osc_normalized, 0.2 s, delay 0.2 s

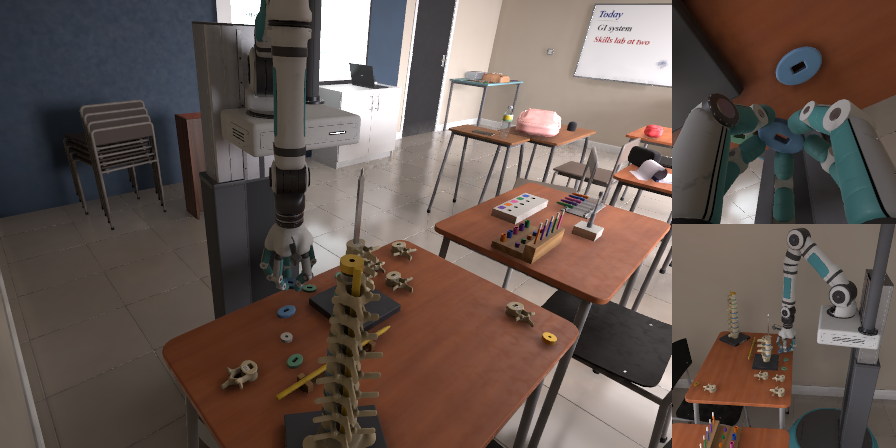R 350 -116 51, 0 0 -100, -97 -24 0, 35, tips 0 -26 146, 18 -6 144, 16 21 146, -14 19 145, -24 -8 146. Base. Camera 1011 -488 574, -72 54 -44, 58 81 5

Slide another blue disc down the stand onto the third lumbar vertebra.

[-0.001, 0.002, 0.003, 0.000, 0.000, 0.000, 0.75, 0.000, 0.000, 0.000, 0.000, 0.000, 0.000, -0.008, 0.005, -0.001, 0.000, 0.000, 0.000, 0.007, -0.005, -0.002, 0.000, 0.000, 0.000]
